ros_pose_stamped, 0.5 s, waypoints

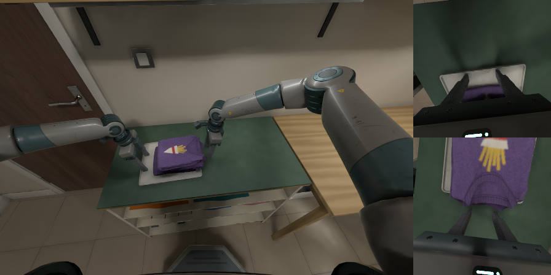R 610 -4 29, -2 17 -99, 99 17 0, 62. L 554 307 18, 3 -17 -98, 99 17 0, 80. Base. Head 0 48. Camera 135 2 666, 67 0 -75, 0 -100 0
right_pose: {position: {x: 0.6102, y: -0.0041, z: 0.0289}, orientation: {x: -0.642, y: -0.762, z: -0.057, w: 0.064}}
right_gripper: {position: 0.0615}
left_pose: {position: {x: 0.5536, y: 0.3066, z: 0.0180}, orientation: {x: 0.641, y: 0.762, z: -0.057, w: 0.068}}
left_gripper: {position: 0.0802}
base: {forward: 0.0000, left: 0.0000, turn_left: 0.000}
head: {pan: 0.002, tilt: 0.837}

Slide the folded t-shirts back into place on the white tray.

right_pose: {position: {x: 0.6067, y: 0.0140, z: 0.0289}, orientation: {x: -0.642, y: -0.762, z: -0.057, w: 0.064}}
left_pose: {position: {x: 0.5537, y: 0.3068, z: 0.0176}, orientation: {x: 0.642, y: 0.762, z: -0.056, w: 0.069}}
left_gripper: {position: 0.0803}
base: {forward: 0.0001, left: 0.0000, turn_left: 0.000}
head: {pan: 0.003, tilt: 0.837}
